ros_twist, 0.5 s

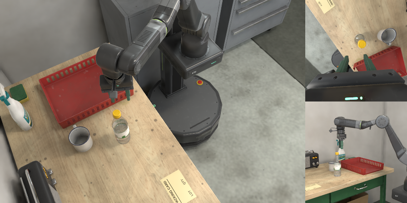R 350 -551 1167, 0 0 -100, -40 -92 0, 46. Camera 976 -721 2083, -50 24 -83, 50 87 -5

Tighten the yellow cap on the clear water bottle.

twist: {linear: {x: -0.051, y: 0.096, z: 0.037}, angular: {x: -0.01, y: 0.00, z: 0.00}}
gripper: {position: 0.097}
